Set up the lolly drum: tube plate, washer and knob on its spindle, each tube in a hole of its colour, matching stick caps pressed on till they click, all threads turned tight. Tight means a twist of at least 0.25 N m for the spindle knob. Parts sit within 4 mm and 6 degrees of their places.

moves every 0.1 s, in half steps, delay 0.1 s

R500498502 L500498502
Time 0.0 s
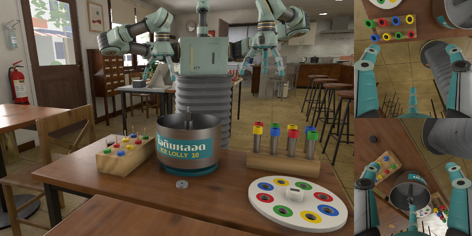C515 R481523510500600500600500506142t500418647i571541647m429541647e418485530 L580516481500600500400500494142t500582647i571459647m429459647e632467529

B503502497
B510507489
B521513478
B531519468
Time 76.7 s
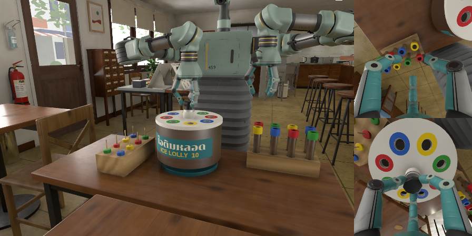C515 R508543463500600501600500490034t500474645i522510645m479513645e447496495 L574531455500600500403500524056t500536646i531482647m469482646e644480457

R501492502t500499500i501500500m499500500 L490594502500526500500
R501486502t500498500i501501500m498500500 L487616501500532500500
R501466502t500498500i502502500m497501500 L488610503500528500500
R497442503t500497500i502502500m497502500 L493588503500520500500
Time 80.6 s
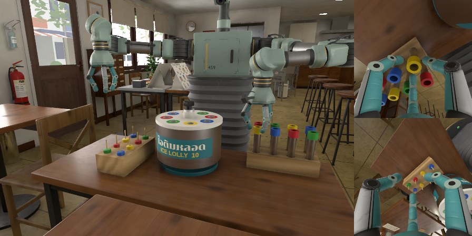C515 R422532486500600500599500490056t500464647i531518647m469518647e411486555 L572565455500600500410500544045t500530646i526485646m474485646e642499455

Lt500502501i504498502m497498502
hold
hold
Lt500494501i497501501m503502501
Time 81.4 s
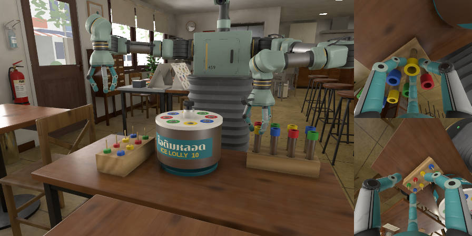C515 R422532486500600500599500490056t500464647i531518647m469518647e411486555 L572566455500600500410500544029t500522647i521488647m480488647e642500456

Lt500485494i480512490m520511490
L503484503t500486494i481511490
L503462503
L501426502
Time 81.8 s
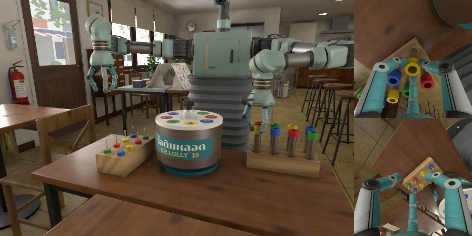C515 R422532486500600500599500490056t500464647i531518647m469518647e411486555 L572566455500600500410500544025t500521646i519490646m482491646e642500456

L501392502500496500500
L495362504500492500500
L490346507500486500500
L474340514500484500500
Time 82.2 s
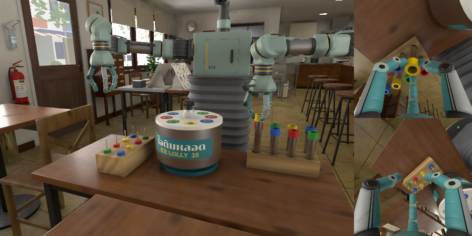C515 R422532486500600500599500490056t500464647i531518647m469518647e411486555 L572551455500600500409500542025t500521646i519490646m482491646e642490455

L457340522500480500500
L434354533500480500500
L408372544502480499500
L386400554502480499500e369442483
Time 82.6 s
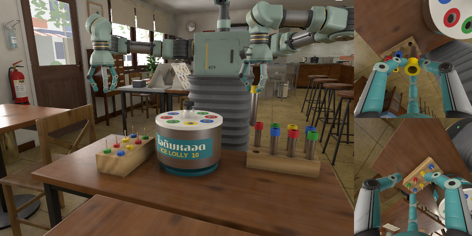C515 R422532486500600500599500490056t500464647i531518647m469518647e411486555 L565526458500600499406500533025t500521646i519490646m482491646e635475455

L368430562500478500500
L358458569500478500500m518508491
L352478572500478500500
L351492573501480502500
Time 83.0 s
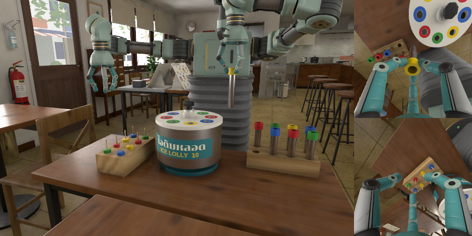C515 R422532486500600500599500490056t500464647i531518647m469518647e411486555 L545512467501600500402501521025t500521646i519490646m482490646e612466452

L351500573501480502500
L362506568501482502500e346512529
L378510560499482503500
L410520543499486503500
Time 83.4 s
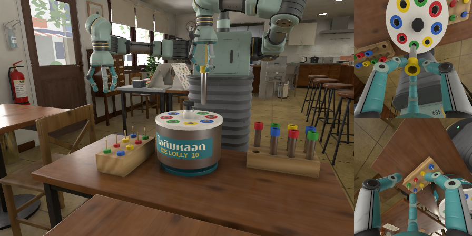C515 R422532486500600500599500490056t500464647i531518647m469518647e411486555 L520512478501600500401501510025t500521646i519490646m482490646e585465455

L446532527
L477534513
hold
L501510502
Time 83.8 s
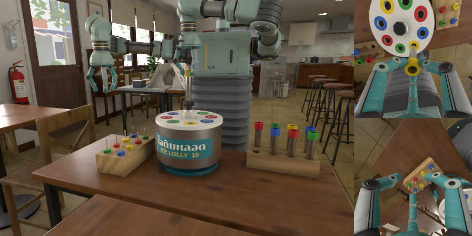C515 R422532486500600500599500490056t500464647i531518647m469518647e411486555 L508517484500600500400500504025t500521646i519490646m482490646e572469458

hold
hold
hold
L503512503m519507491
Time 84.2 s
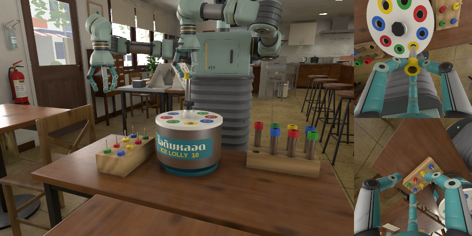C515 R422532486500600500599500490056t500464647i531518647m469518647e411486555 L507518484500600500400500504025t500521646i519490646m482490646e572470458

L505526502
L505542502
L503552501
L501570502
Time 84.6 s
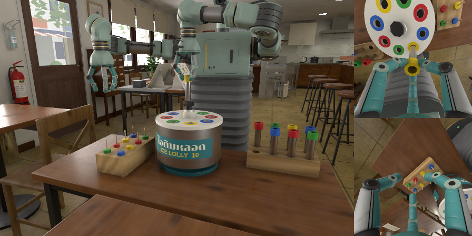C515 R422532486500600500599500490056t500464647i531518647m469518647e411486555 L508522484500600500400500504025t500520646i519490646m483490646e572472457

L501588502
L502604504e494580492
L502608504e493584494
L502598504e494578496
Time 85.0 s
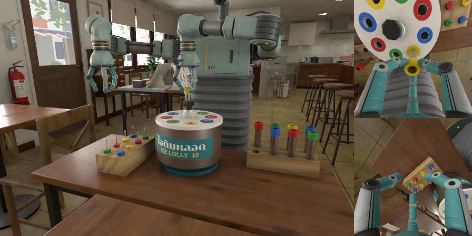C515 R422532486500600500599500490056t500464647i531518647m469518647e411486555 L507535484500600500400500504025t500520646i519490646m483490646e571482455

L502580504
L502556504
L503538503
L503518501
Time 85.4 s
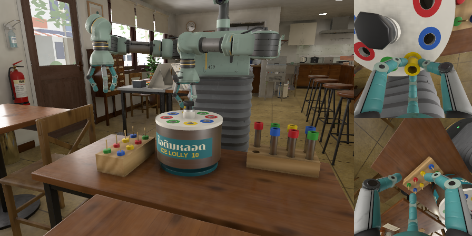C515 R422532486500600500599500490056t500464647i531518647m469518647e411485555 L507550484500600500400500504025t500520646i519490646m483490646e571493455

hold
L503500501i480510490
hold
hold
L503498501t500493497i490505496m510504496
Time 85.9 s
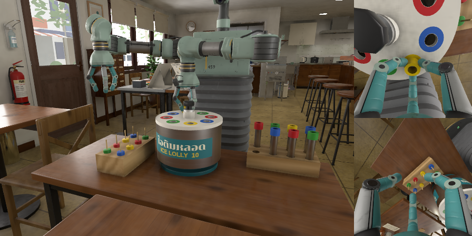C515 R422532486500600500599500490056t500464647i531518647m469518647e411485555 L507553484500600500400500504025t500520646i519490646m483490646e571495455

L503494501t500501500i500501500m501500500
L503492501t500502500i501499500m499499500
L503486501t500503500i502499500m498499500
L505468502t500503500i503498500m497498500
L512450501500502500500t500507500i506496500m492495500
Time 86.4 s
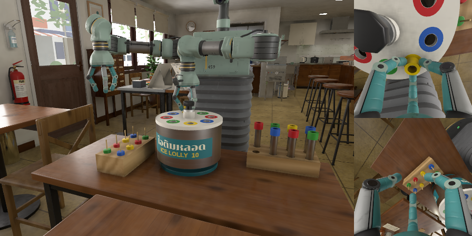C515 R422532486500600500599500490056t500464647i531518647m469518647e411485555 L507552484500600500400500504031t500523646i521488646m481489646e571494455

L541444494500508500500t500512500i510494500m489494500
L575450486500514500500
L615462476500518500500m494497500e607476469
L642474470500522500500m497498500e633488468
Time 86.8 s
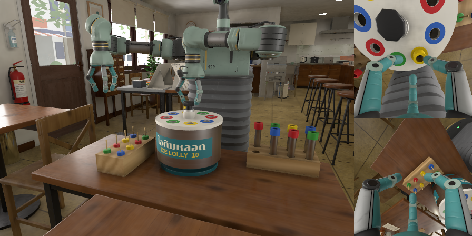C515 R422532487501600500599499490056t500464647i531518647m469518647e411485555 L514544483500600500400500509053t500535646i530483646m471483646e576488453

L660484469500524500500i501499500
L665488466500526500500
L666498468499526498500
L666504468501526497500
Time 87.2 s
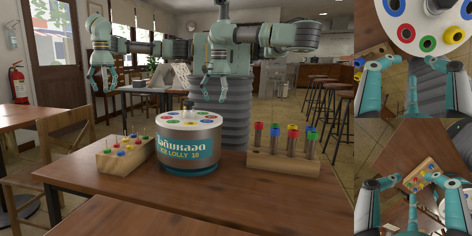C515 R422532486500600500599500490056t500464647i531518647m469518647e411485555 L539541477499600500402499522056t500536646i531482646m469482646e600486448

L664514469501526497500
L658524470502526499500
L638546474500524500500
L610560481500520500500
